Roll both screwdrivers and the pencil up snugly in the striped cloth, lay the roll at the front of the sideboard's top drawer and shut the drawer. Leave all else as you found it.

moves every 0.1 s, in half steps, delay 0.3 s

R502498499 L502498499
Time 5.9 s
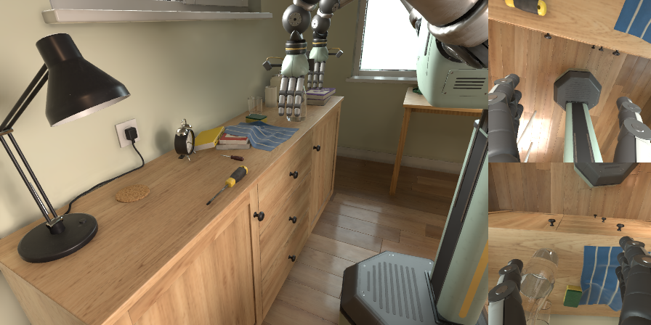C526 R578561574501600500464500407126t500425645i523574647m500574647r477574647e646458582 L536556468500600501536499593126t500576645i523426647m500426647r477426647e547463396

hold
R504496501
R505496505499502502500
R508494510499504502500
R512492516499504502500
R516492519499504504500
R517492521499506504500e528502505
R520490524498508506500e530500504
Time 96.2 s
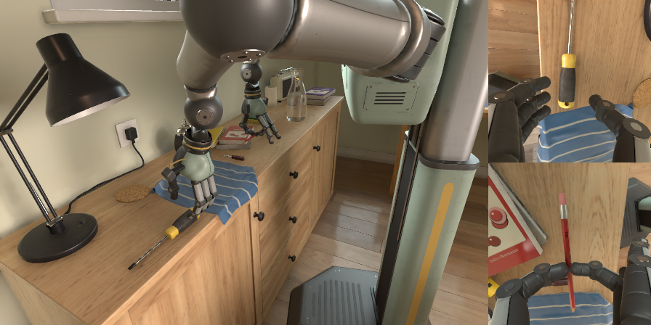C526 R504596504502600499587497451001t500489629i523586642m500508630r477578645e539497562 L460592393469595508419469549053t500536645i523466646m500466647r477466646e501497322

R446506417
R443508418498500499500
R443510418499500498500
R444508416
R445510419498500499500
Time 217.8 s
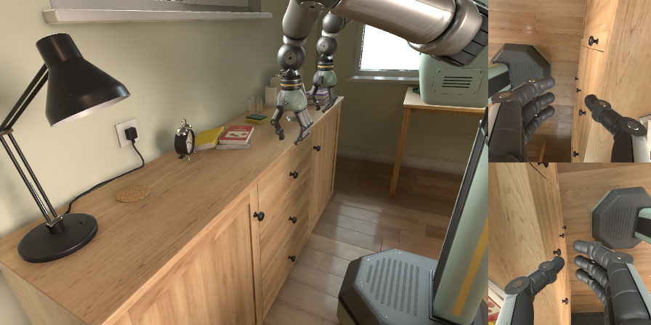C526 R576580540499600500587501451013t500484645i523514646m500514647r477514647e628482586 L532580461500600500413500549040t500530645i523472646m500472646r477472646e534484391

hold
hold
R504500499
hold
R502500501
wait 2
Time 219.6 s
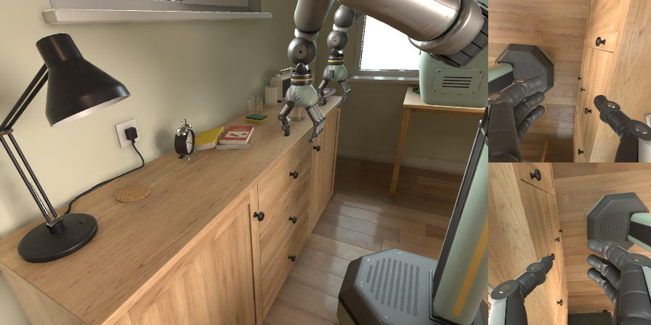C526 R587576542500600500587500451050t500466645i523534646m500534647r477534647e638477590 L539576457500600500413500549068t500543645i523458646m500458646r477458646e537480387

hold
hold
L502498499
R502496499
L503498497
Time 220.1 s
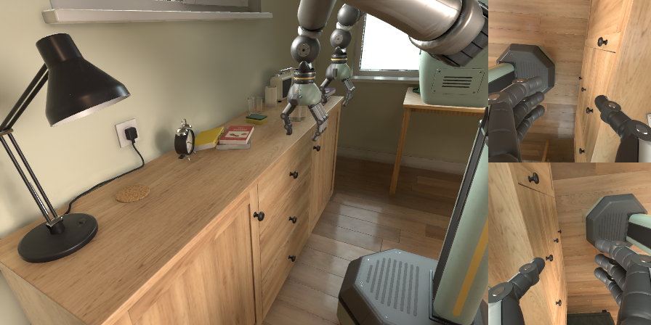C526 R590575543500600500587500451069t500456645i523543646m500543647r477542647e640477590 L540575456500600500413500549069t500544645i523457646m500457646r477458646e538480386

hold
hold
L502498501
hold
hold
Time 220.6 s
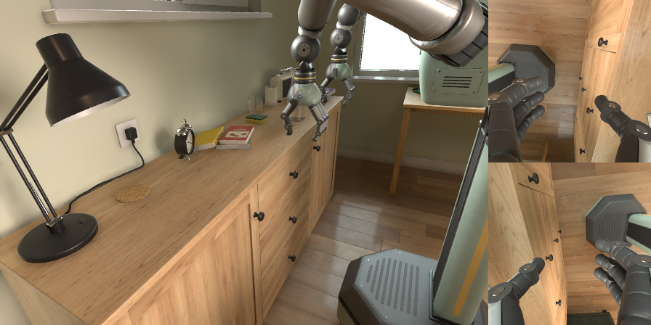C526 R590575543500600500587500451069t500456645i523543646m500543647r477542647e640477590 L540575455500600500413500549069t500544645i523457646m500457646r477458646e538480386

hold
hold
hold
hold
hold
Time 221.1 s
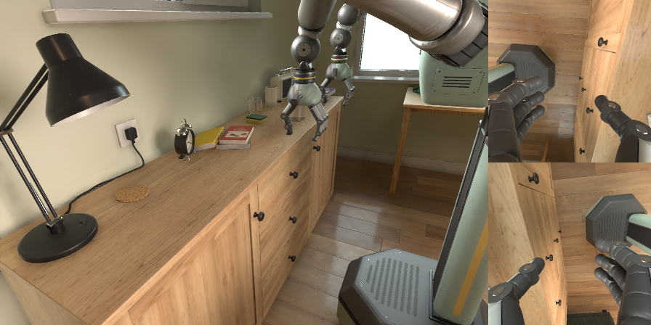C526 R590575543500600500587500451069t500456645i523543646m500543647r477542647e640477590 L540575456500600500413500549069t500544645i523457646m500457646r477458646e538480386

hold
hold
hold
hold
hold
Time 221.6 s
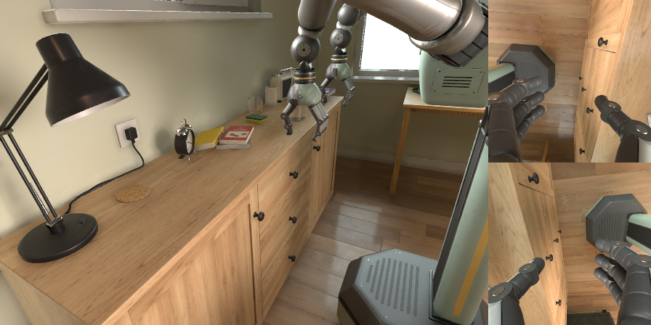C526 R590575543500600500587500451069t500456645i523543646m500543647r477542647e640477590 L540575456500600500413500549069t500544645i523457646m500457646r477458646e538480386

done
